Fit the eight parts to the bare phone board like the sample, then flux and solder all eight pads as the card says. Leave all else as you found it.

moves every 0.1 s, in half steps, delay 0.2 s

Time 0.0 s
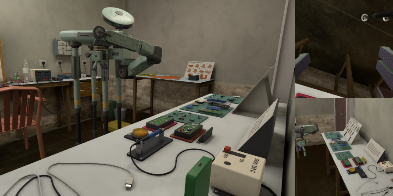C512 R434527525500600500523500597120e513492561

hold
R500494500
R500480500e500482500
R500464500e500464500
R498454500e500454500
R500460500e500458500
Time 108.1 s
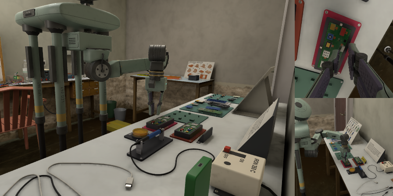C512 R511553453500600500407500538017e516505542

R496500501500592500500e502512500
R498500500500592500500e497486505
R498500500500592500500
R498500502500592500500
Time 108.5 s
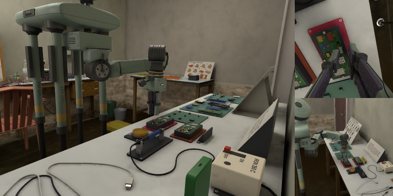C512 R510553454500600500450500587017e515506543

R498502502500592500500e502514498
R498502502500592500500e495484507
R498504502500588500500
R498506502500570500500
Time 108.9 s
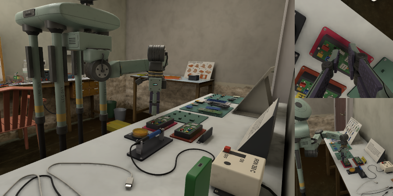C512 R510553454500600500522500597017e515505543

R498510500500546500500
R500506500500524500500
hold
hold
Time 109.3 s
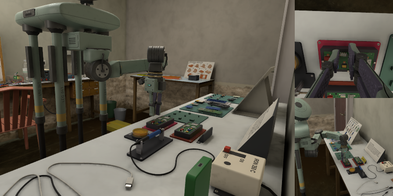C512 R509555454500600500562500578017e515507543

R500508500500500500500
R502514500500502500500
R502516500
R502514500
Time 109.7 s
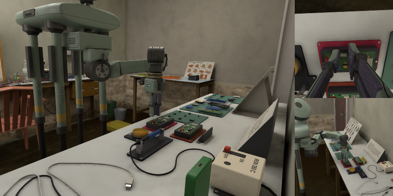C512 R509556454500600500564500577018e515508543

R502512500
R500508500
R500504500
hold
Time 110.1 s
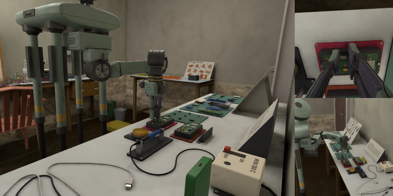C512 R510558454500600500564500577017e515509544

hold
R500500500500500500493
hold
hold
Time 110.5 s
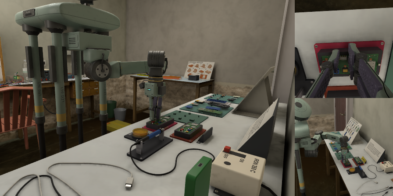C512 R510559454500600500564500577017e515509544

hold
hold
R500500500500500500496
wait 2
R500488500
R502476500500496500500
R511478502503476504500
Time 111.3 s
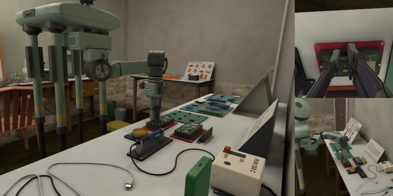C512 R510559454500600500564500577014e515509544

R519488505505454505500
R525494506505438507500
R527496506503434508500
R527496506502434510500
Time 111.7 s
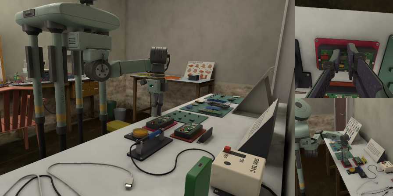C512 R512555455497600502546500589014e515505543

R527498506502434510500
R527498506501432508500
R527496504499434508500
R527496504497434509500
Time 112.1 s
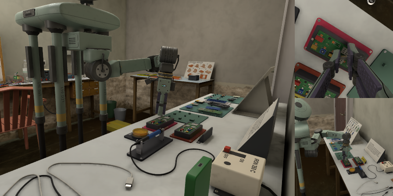C512 R517554456490600500504500600014e514504545

R527498506497434509500
R527498506495432507500
R527496506495432507500
R529496505493434507500
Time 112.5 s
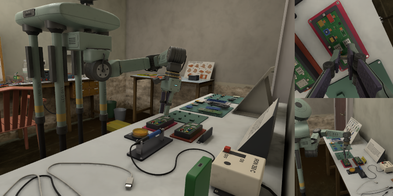C512 R523554457485599493457500590014e511503548

R529498503491434508500e475496532
R529500503487432508500
R527498504485434508500
R529500503481434507500
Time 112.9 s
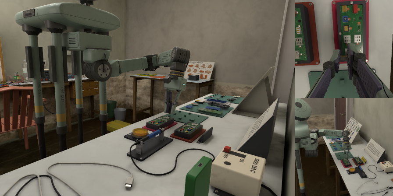C512 R530553458487597480416500555014e505503556

R529500503479436505500
R527502504474436504500
R527502506472436500500
R529502503471438497500
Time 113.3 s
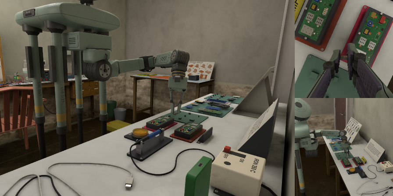C512 R535553459494593464401500516014e500505562

R529502503471440495500
R529504505472440490500
R530504507474438488500
R527504506473438484500e465528524
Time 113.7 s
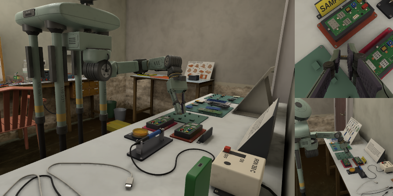C512 R542554460519582446406500466014e486512573

R527504506477440483500
R525512506481448483500
R521520505486458486500
R511526502492476491500
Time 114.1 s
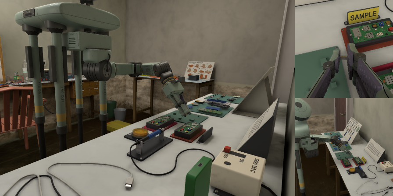C512 R547554461547571447425500433014e481517576

R504530501
R500530500
R500526500500500500500
R500518500
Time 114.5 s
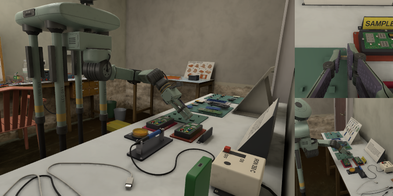C512 R549560462562563454440500420014e480529575

R500512502
hold
R502502502500500500510
R502502502500500500506
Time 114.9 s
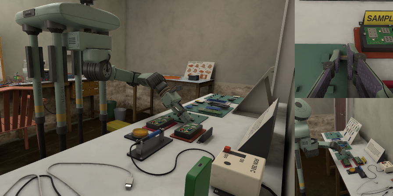C512 R549563461562563453440500420014e480532575

hold
hold
hold
hold
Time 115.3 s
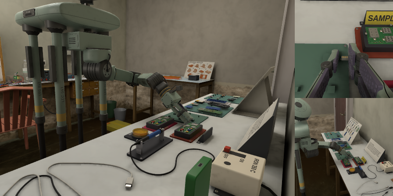C512 R550563462562563453440500420020e479532575

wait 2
R496494501
R492486503502500502500
R491478506508500509500
R491476508515500518503
R495478507525500532500
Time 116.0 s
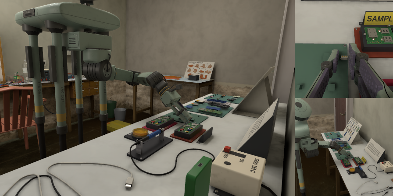C512 R548561463560566455440500420020e480528575

R496480503533500543500
R501486496539500551500
R507494491539500551500
R516504487539500551500
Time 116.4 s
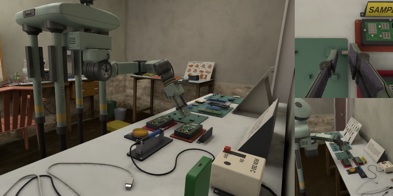C512 R548557463539588471440500420023e495507567

R520514485538500549500
R518516485531500540500
R512512488523500527500
R505506495512500514500
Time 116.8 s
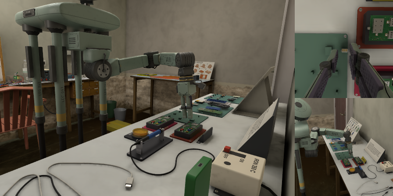C512 R551559461509599493440500420023e508498551

hold
R500500502
hold
hold
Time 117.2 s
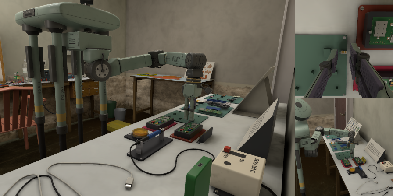C512 R552560460499600500440500420023e515497542

hold
R502502500510500511497
R502504500520500525500
R502506498530500538500
R502506498536502545500e539484390
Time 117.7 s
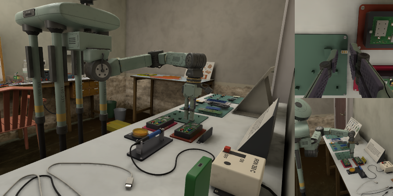C512 R552560460497600503440500420022e515497540

R501502496533502541500e531478392
R502500498525500532500e518478412
R500500500515500518500
hold
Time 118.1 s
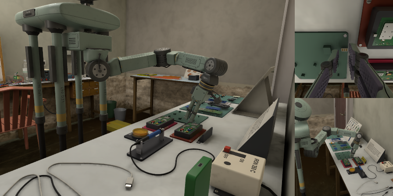C512 R552561459466590526439500421020e524493516

hold
hold
hold
R498504500
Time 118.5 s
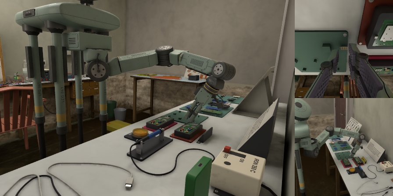C512 R552561460461587530439500421020e524493514

R494510503
R493514505
R495512505
R496508503
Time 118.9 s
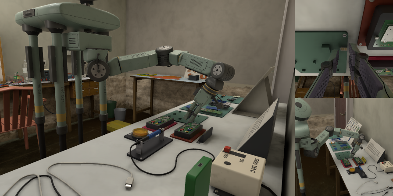C512 R551562460461587530439500421020e524494515

R498506500
hold
hold
hold
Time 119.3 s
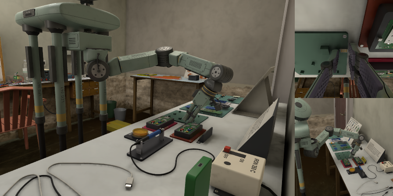C512 R551564460461587530439500421020e524494515

R498500500500500500491
hold
hold
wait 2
R500500500500500500496
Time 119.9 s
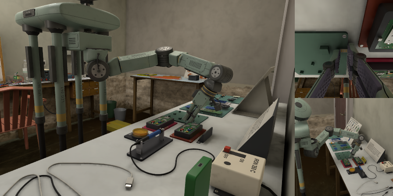C512 R551564460461587530439500421014e524494516

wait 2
R502488500495500495500
R500478498488504486500
R495468497475518474500
R489464496466534463500
R481466495460552466500
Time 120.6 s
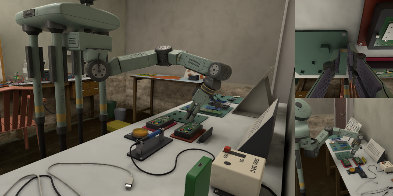C512 R551561460468591525437500422014e522490522

R474472492464568475500
R468484491476580490500
R464494492489588498500
R462502492496590501500
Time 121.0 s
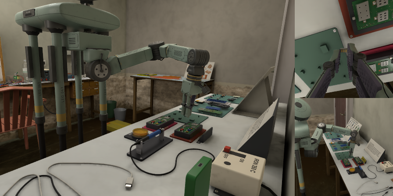C512 R547555459494599509415500447014e515486536

R465502494498590500500
R464500492498590500500
R462500492498592502500
R462500492498592502500
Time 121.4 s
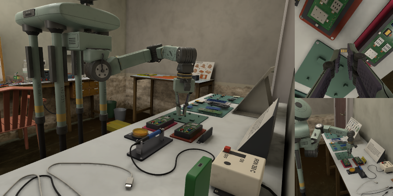C512 R539554457501600505402500517014e513490541

R462500492498590502500
R460500492498592502500
R460500492498592502500
R462500492499592504500
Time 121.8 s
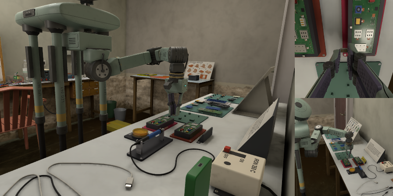C512 R531554455502600502433500574014e513494543

R462500492501592504500
R462502492500590502500
R462500492500592502500
R462500492501588504500
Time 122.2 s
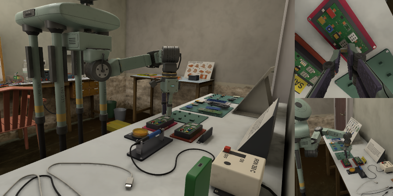C512 R524554453501600501484500599014e514498543

R465502494501582504500
R477512494500560502500
R487518496500536500500
R494514499
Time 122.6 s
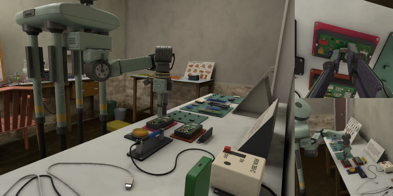C512 R516554452500600500546500589014e516502542

R498506500500504500500
hold
R500500500
hold
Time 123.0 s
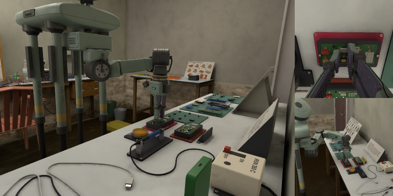C512 R514557451500600500560500580014e516504541

hold
R500504500
R500510500
R500512500
R500508500
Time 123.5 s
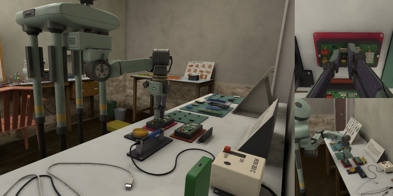C512 R514557451500600500560500580014e516504541

R500504500
R500502500
R500502500
R500502500500500500510
R500502500500500500503
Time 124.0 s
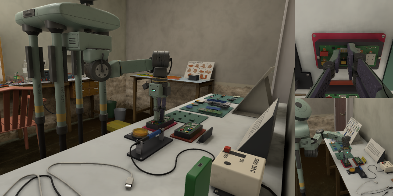C512 R514559451500600500560500580014e516505541

hold
hold
hold
hold
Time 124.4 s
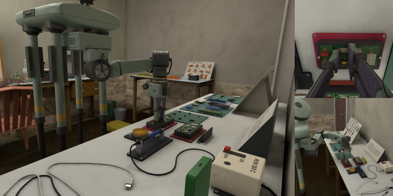C512 R514559451500600500560500580016e516505541

R502492502
R500484502
R493486509
R488496514
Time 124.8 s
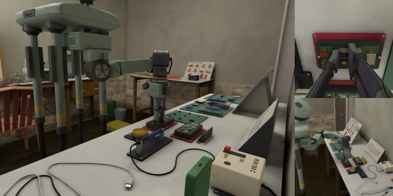C512 R514558451500600500560500580016e516505541

R489502510
hold
R498500500
R500500500500500500483
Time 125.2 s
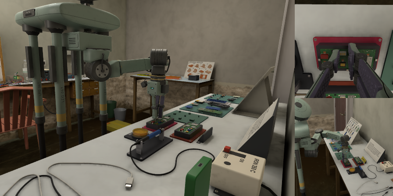C512 R512557453500600500560500580017e515504543

hold
R500500500
hold
hold
hold
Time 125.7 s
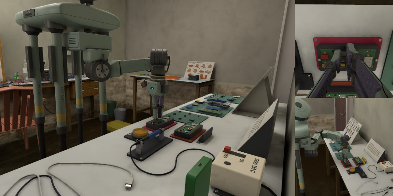C512 R512557453500600500560500580006e515504543

hold
hold
hold
hold
